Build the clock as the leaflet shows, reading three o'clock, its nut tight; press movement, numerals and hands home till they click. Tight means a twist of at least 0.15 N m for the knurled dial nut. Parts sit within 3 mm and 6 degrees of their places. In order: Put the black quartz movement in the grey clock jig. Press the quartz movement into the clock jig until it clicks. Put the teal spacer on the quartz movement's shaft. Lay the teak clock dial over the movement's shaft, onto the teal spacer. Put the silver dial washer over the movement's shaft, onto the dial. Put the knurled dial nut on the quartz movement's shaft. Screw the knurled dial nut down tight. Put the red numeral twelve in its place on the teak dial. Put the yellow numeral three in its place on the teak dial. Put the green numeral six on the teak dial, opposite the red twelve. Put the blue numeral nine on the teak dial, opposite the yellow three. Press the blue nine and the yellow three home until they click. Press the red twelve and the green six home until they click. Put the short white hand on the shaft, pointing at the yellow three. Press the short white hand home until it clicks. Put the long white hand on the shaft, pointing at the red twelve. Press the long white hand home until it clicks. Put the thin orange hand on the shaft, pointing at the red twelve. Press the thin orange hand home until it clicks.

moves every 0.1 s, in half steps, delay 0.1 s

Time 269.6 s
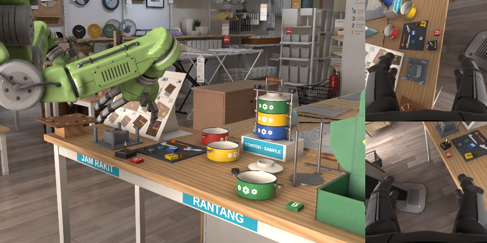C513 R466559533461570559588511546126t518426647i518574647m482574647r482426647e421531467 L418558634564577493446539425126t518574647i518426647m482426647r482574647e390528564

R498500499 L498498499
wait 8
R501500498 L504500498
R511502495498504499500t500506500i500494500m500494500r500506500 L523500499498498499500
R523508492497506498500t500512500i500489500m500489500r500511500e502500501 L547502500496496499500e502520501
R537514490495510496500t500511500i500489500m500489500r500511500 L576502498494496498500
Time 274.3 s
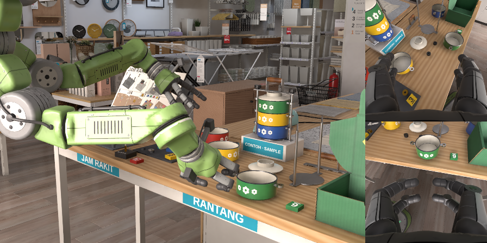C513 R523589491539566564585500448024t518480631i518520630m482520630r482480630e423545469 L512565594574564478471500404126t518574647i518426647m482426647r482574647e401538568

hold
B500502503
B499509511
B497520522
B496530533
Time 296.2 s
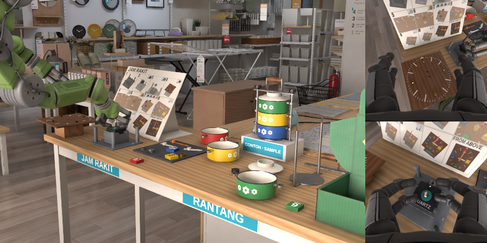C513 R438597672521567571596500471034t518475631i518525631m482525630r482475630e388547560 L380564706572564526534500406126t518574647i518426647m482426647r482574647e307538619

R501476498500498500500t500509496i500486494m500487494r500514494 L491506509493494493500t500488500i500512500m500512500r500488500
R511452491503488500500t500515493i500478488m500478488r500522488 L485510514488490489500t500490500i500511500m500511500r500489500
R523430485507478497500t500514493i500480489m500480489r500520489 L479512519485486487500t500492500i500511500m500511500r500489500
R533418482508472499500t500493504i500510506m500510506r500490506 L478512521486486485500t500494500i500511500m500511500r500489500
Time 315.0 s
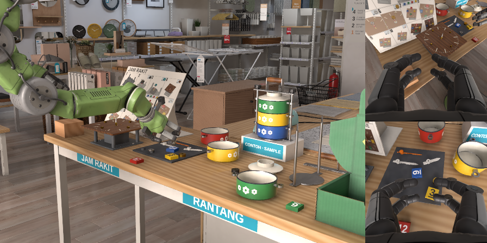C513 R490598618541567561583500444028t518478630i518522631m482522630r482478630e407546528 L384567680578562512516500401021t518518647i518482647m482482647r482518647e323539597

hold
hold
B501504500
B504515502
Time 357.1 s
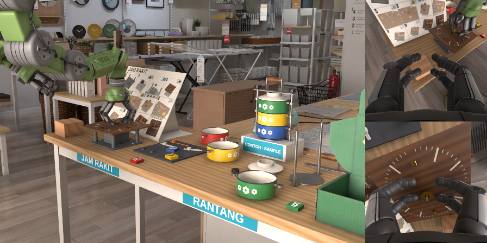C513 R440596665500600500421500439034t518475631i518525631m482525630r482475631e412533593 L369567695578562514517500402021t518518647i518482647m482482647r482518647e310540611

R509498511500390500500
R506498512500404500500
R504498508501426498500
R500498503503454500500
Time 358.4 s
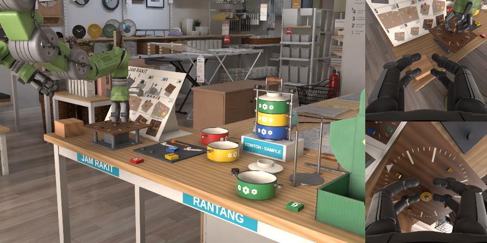C513 R442596669500600500499500400023t518480631i518520631m482520630r482480631e413532596 L369567695578562514517500402021t518518647i518482647m482482647r482518647e310540611

Rt500502500i500497500r500501500
Rt500499499i500499499m500499499r500501499
Rt500501498i500495497m500494497r500506497
hold
Rt500503499i500495499m500494498r500507498
Rt500502500i500498500m500494498r500507498
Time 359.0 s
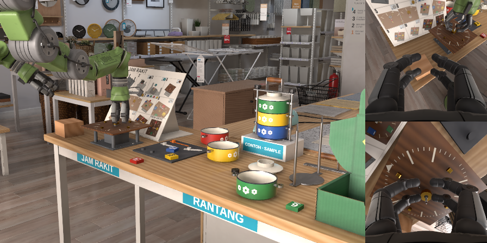C513 R442596669500600500499500400015t518482629i518513628m482518630r482482630e413532597 L369567695578562514517500402021t518518647i518482647m482482647r482518647e310540611

Rt500501500
R498500496500514500500
R499500492500538500500
R497500488500566500500t500500501i500505502m500497500r500502500
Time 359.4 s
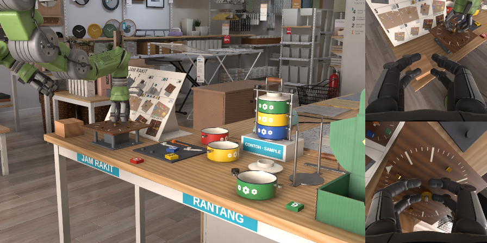C513 R442596668500600500491500400011t518484629i518511628m482518631r482482631e413532596 L369567695578562514517500402021t518518647i518482647m482482647r482518647e310540611

R493500485500592500500
R492500484500608500500i500504502m500496500r500503500
R488502486498612499500t500500501
R485502489498612499500m500495499r500503499
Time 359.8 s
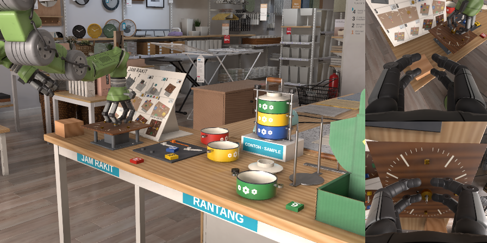C513 R441596665500600501429500430016t518484630i518516630m482519631r482483631e412532594 L369567695578562514517500402021t518518647i518482647m482482647r482518647e310540611

R484502491500612500500
R484502495500614500500m500495499
R484502498499614502500m500494499r500503499
R484502501499612502500
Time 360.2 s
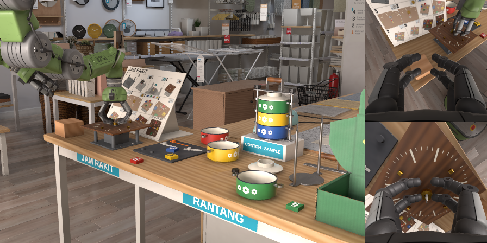C513 R437596664500600500400500506016t518484631i518516631m482518631r482483631e410532592 L369567695578562514517500402021t518518647i518482647m482482647r482518647e310540611

R485502504500612500500
R487502508500612500500m500494498r500504499
R490502510499612502500m500494498
R493502513499614502500m500494498e502484518
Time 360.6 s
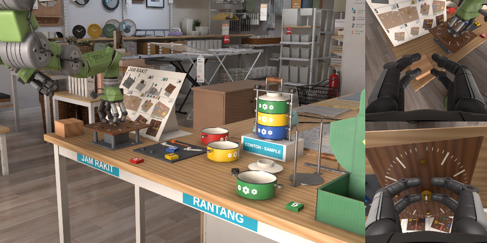C513 R434596666500600500437500578016t518484631i518516631m482517631r482483631e409528592 L369567695578562514517500402021t518518647i518482647m482482647r482518647e310540611

R495502514500614500500r500505498
R499502514500612500500m500494498
R502502514500612500500
R505502514502612501500m500494498r500506498
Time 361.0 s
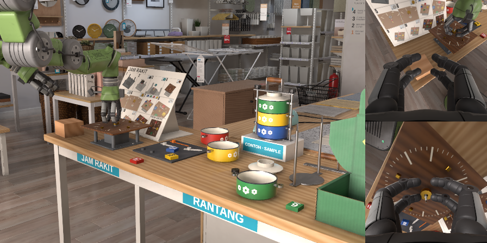C513 R433596670500600500517500599016t518484631i518516631m482516631r482482631e409524596 L369567695578562514517500402021t518518647i518482647m482482647r482518647e310540611

R509502511502612501500e509488519 Le500498503
R512502511502612501500m500494497r500507497e510496517 Le500496503
R514502508500612500500
R516502505500612500500
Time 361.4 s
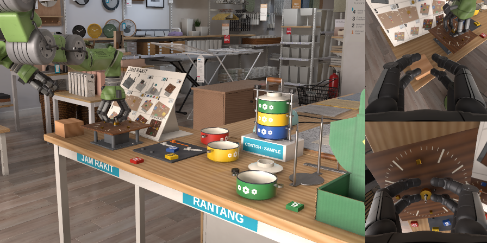C513 R435596672500600500585500553016t518484631i518516631m482516631r482482631e411521600 L369567695578562514517500402021t518518647i518482647m482482647r482518647e310540611

R518502503502612501500r500508497
R518502498503612500500
R518502496501612498500
R516502492500610500500r500509497
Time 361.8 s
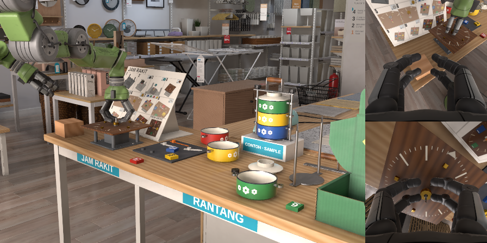C513 R439596673500600500596500472016t518484631i518516631m482516631r482482631e413516602 L369567695578562514517500402021t518518647i518482647m482482647r482518647e310540611

R514502491500610500500
R513502489500598500500m500493498r500509497
R510502490501576498500r500509497
R506502492501546498500
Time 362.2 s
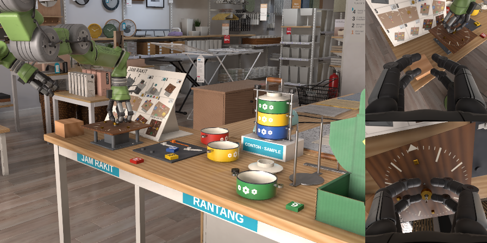C513 R441596671499600500551500414016t518484631i518516631m482517631r482483631e415513602 L369567695578562514517500402021t518518647i518482647m482482647r482518647e310540611

R504502495500518500500m500492497
R504502498500504500500
Rm500491497r500509497
Rt500499500i500501500m500492497r500508497
Rt500494500i500506500m500498497r500502497
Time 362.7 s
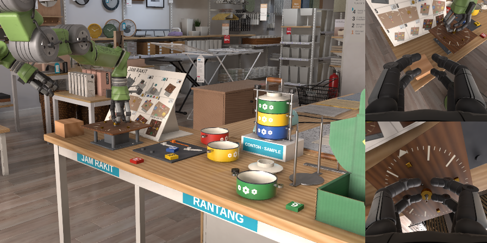C513 R441596670500600500538500407016t518484631i518516631m482518631r482483631e415513601 L369567695578562514517500402021t518518647i518482647m482482647r482518647e310540611

Rt500491500i500509500m500502498r500498498e498514499 Le500498503
Rm500503498r500496498
Rm500504499r500495499
Rm500505501r500494501
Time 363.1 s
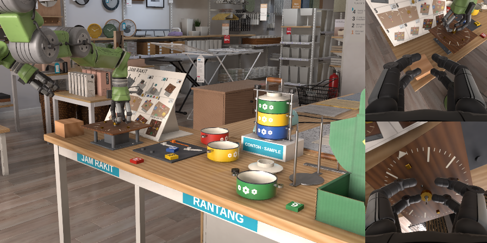C513 R442597671500600500538500407033t518475631i518524631m482519629r482481629e415515601 L369568695578562513517500402021t518518647i518482647m482482647r482518647e310540611

Rm500505502r500495502
hold
hold
hold
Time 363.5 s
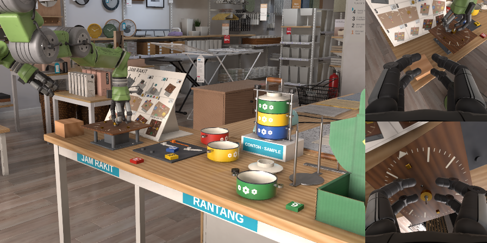C513 R442596671500600500538500408034t518475631i518525631m482524630r482476630e415515600 L369567695578562514517500402021t518518647i518482647m482482647r482518647e310540611

hold
R498498499500486500500
R496498502500462500500
R494498505500434500500
R490498507500408500500
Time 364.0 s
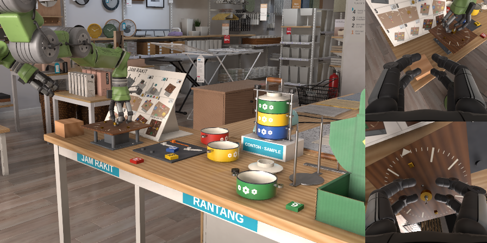C513 R441597671500600500550500413034t518475631i518525631m482525631r482476631e414515601 L369567695578562514517500402021t518518647i518482647m482482647r482518647e310540611

R485498507500394500500
R485498504502390501500
R484498501502388501500
R482500497500388500500
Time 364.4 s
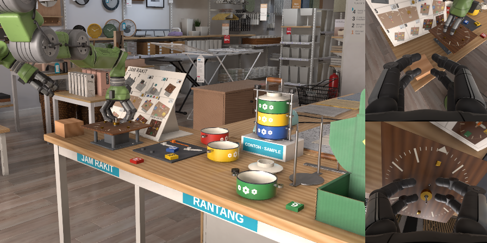C513 R439596673500600500596500471034t518475631i518525631m482525631r482476631e413517602 L369568695578562514517500402021t518518647i518482647m482482647r482518647e310540611

R482500494500388500500
R484498491500390500500
R487498488502388501500
R489498485502390501500
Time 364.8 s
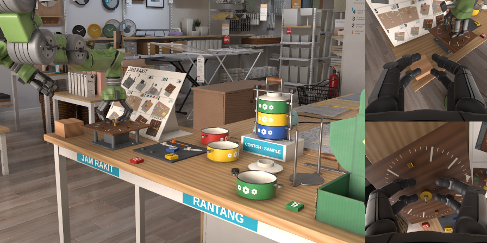C513 R435596673500600500585500552034t518475631i518525631m482525631r482476631e411521600 L369567695578562514517500402021t518518647i518482647m482482647r482518647e310540611

R492500484500388500500
R495500484500388500500
R497500480500390500500
R500498480500390500500
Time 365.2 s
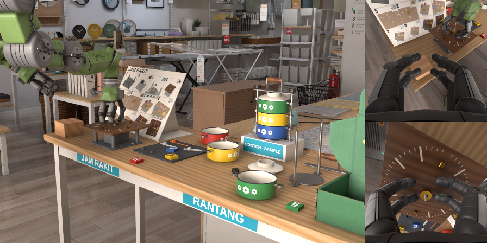C513 R433597670500600500518500598034t518475631i518525631m482525631r482476631e409526596 L369567695578562514517500402021t518518647i518482647m482482647r482518647e310540611

R504498481500388500500
R508498481500388500500
R512500484500388500500
R514500488500390500500
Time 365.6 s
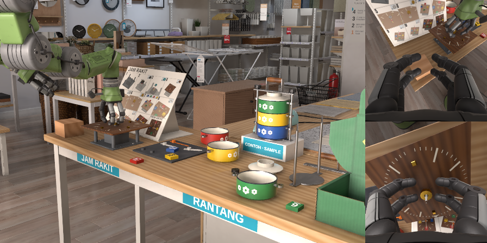C513 R434596666500600500439500579034t518475631i518525631m482525631r482476631e409530593 L369567695578562514517500402021t518518647i518482647m482482647r482518647e310540611

R514500491500390500500
R516498495500388500500
R517498497500388500500
R517498500501390498500
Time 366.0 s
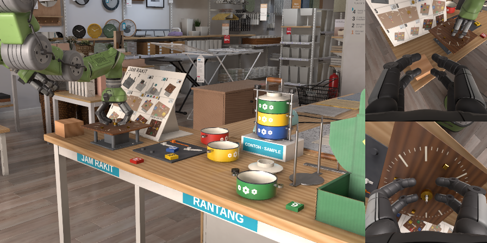C513 R437597664499600500400499507034t518475631i518525631m482525631r482476631e410533592 L369567695578562514517500402021t518518647i518482647m482482647r482518647e310540611

R515498503501390498500
R513498507500388500500
R510498510500388500500
R509498511501390498500
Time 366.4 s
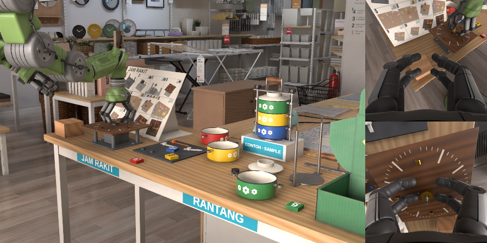C513 R441597666500600500428500431034t518475631i518525631m482525631r482475631e412533594 L369567695578562514517500402021t518518647i518482647m482482647r482518647e310540611

R506498512501404498500
R501498508500426500500
R500498503500454500500
R500500500
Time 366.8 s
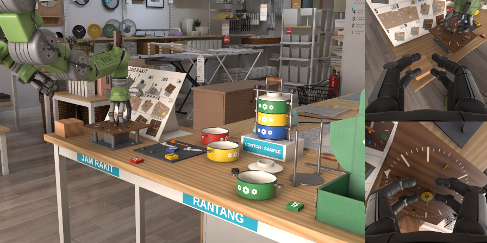C513 R442596669500600500490500401034t518475631i518525631m482525631r482475631e413533597 L369567695578562514517500402021t518518647i518482647m482482647r482518647e310540611

R501498498503496500500
hold
Re502522504
R498498499
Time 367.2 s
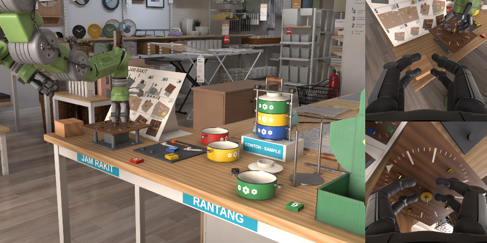C513 R442597669500600500499500400034t518475631i518525631m482525631r482475631e413533596 L369567695578562514517500402021t518518647i518482647m482482647r482518647e310540611

hold
Rt500503500i500499500m500499500
Rt500507500i500495500m500495500r500505500
hold
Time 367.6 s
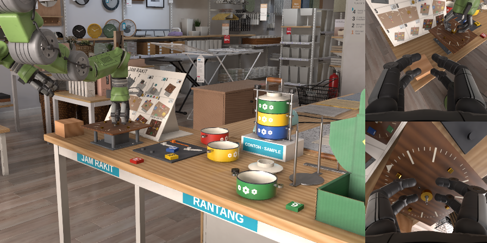C513 R442597669500600500499500400034t518475631i518525631m482525631r482475631e413533596 L369568695578562514517500402021t518518647i518482647m482482647r482518647e310540611

Ri500495500m500495500r500505500
Ri500495500m500495500r500505500
Rt500501500i500496500r500504500
Rt500502500i500497500m500501500r500501500
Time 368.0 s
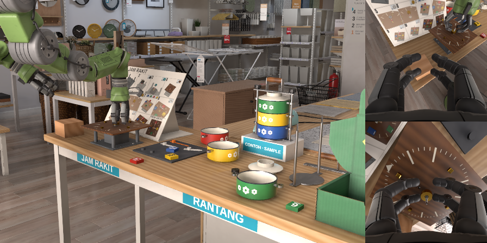C513 R442597669500600500499500400022t518482631i518519631m482520631r482481631e413533596 L369567695578562514517500402021t518518647i518482647m482482647r482518647e310540611

Rt500500499i500496498m500495498r500505498
Rt500500498i500496497m500494497r500506497
Rt500502498i500495498m500492497r500507497
Rt500502499
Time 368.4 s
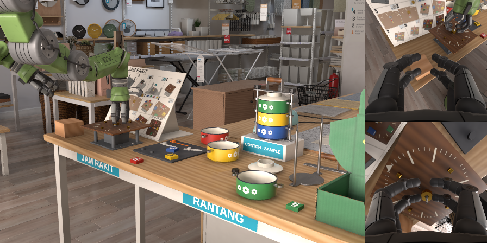C513 R442597669500600500499500400015t518483629i518514629m482519631r482483630e413533596 L369567695578562514517500402021t518518647i518482647m482482647r482518647e310540611

Ri500498500
hold
R499500494500514500500
R499500492500538500500
R497500488500566500500
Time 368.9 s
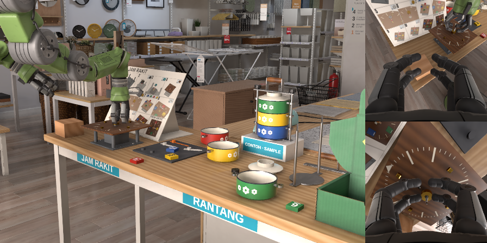C513 R442596669500600501494501400011t518484629i518511628m482519631r482482630e413533596 L369567695578562514517500402021t518518647i518482647m482482647r482518647e310540611

R495500484499592502500
R492500484499606502500t500500502i500505502m500497500r500502500
R488500486500610500500m500496500
R485500489498612499500i500504502
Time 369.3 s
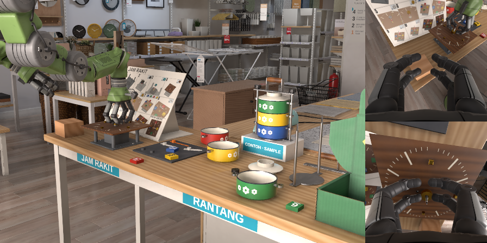C513 R441596666499600500437500423012t518484629i518512629m482519631r482483630e412533594 L369567695578562514517500402021t518518647i518482647m482482647r482518647e310540611

R484500491498612499500m500495499r500502500
R484502495500612500500m500495499r500502500
R484502498500612500500r500502500
R484502501499610502500m500495499
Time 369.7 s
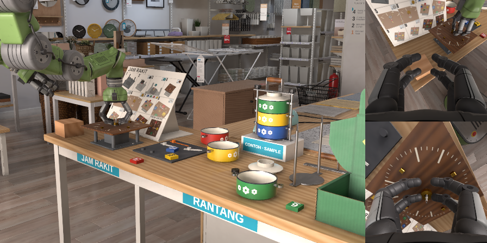C513 R438596664500600501400500496016t518484631i518516631m482518631r482483631e410532592 L369567695578562514517500402021t518518647i518482647m482482647r482518647e310540611

R485502504499612502500
R487504508500612500500
R490504510500612500500m500495498r500503499
R492502511499612502500r500504499
